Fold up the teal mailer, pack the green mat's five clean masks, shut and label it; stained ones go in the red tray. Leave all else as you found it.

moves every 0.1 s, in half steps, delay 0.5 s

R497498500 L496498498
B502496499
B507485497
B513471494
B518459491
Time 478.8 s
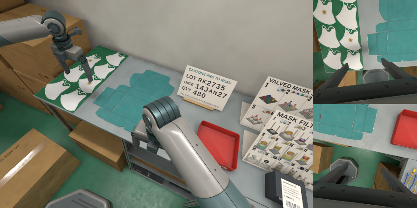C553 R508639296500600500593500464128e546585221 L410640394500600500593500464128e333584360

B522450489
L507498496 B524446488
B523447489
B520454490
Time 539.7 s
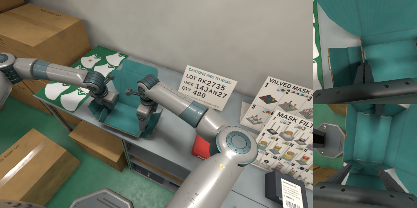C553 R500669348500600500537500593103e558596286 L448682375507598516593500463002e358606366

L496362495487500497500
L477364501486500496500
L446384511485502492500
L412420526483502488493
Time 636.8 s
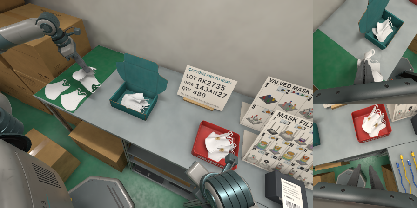C553 R546650275506597524569514429031e563589176 L417644409531595502533491406002e317604383

L621500464532540489500e600496542
L623502463534540488500
L633506463529542489500
L636518463525542490500
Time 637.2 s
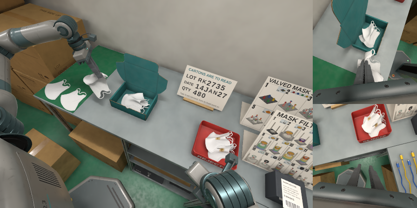C553 R546650275506597524569514429031e563589176 L439645400531595497504495400002e337604396

L625550472519538492500
L602586483513530494500
L567618496512518495500
L538636508509510495500
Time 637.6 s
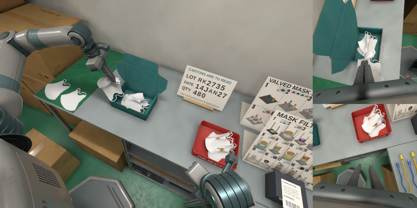C553 R546650275506597524569514429031e563589176 L456645395535593505485511402002e349604402

L515634511507502496500
L505618509505500496500e495544497
L499584506
L498552501503500497528
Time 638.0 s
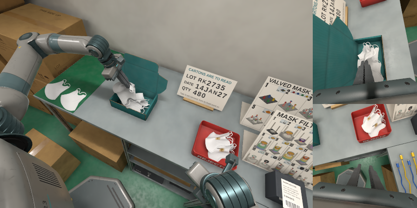C553 R547650275506597524569514429031e563589176 L477656392540592507466522409002e368609407

L497522500502500499500
L499504498500500500532
L497496500
hold
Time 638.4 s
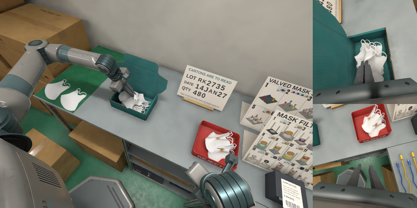C553 R546650275506597524569514429031e563589176 L479675393541591509465525410002e368616406

hold
hold
hold
hold
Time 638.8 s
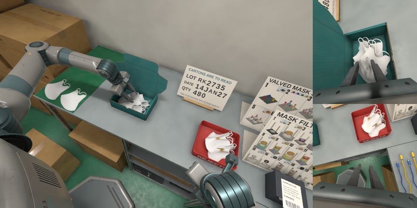C553 R546650275506597524569514429031e563589176 L479678393542590510465526410046e368617406

hold
L499500498
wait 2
L496452495
L495404491498500501500
L494366487496500501500
L490364482494500502514
L486400483491488505500
L477444485489474509503
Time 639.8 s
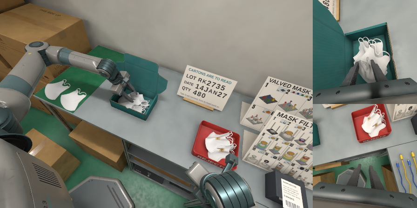C553 R546650275506597524569514429031e563589176 L479678394541591510465525410046e368617406

L473476489489462512500
L470492489489456512500
L468498490489454512500e514488504
L467500488489452512505e515488503
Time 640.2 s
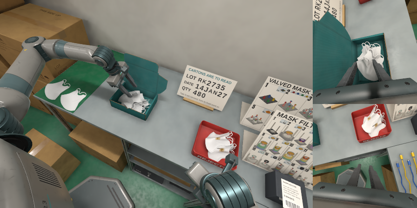C553 R546650275506597524569514429031e563589176 L478660392541591508465523409060e369611407

L467500488487452513500e518490503
L470500489487452513500e518492503
Re500498500 L470500489487454513500e517492502
L470500489487454513505
